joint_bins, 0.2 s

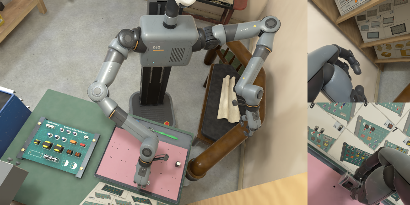R joints 59 44 -72 84 34 -70 86, 703 -167 71, 1 0 -100, 92 -39 1, 10, tips 16 32 123, 25 59 125, 6 59 124, -13 40 59. L joints -9 111 -9 130 53 -45 77, 512 379 183, 1 0 -100, -97 -26 -1, 11, tips 17 -28 107, 26 -65 109, 6 -44 75, -13 -40 66. Torso joints 656. Base. Camera 863 -225 1164, -48 13 -87, 11 99 8

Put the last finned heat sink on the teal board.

127 149 134 149 136 124 123 0 128 128 128 128 128 128 128 128 128 128 128 127 128 128 129 128 128 127 128 29 128 128 128 128 128 128 128 128 128 128 128 128 128 128 128 128
